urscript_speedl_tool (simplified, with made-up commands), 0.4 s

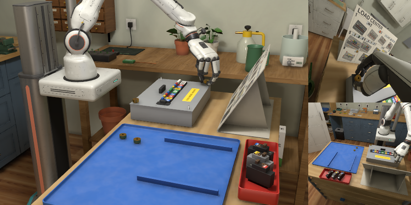R 238 505 1587, -2 100 -1, 63 1 -77, 26, tips 20 44 176, 34 90 177, 9 91 177, -14 61 79, -32 59 72. Base. Camera 599, -1 36 93, 100 2 0

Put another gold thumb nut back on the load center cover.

speedl(in_tool([-0.001, 0.000, -0.002, 0.00, -0.01, -1.01]), a=5)
rq_move(211)
set_thumb([0.004, -0.011, 0.004])
set_index([0.000, -0.008, 0.003])
set_middle([0.000, -0.009, 0.003])
set_ring([0.001, -0.008, 0.038])
set_little([0.005, -0.010, 0.032])
set_base([0.000, 0.000, 0.000])
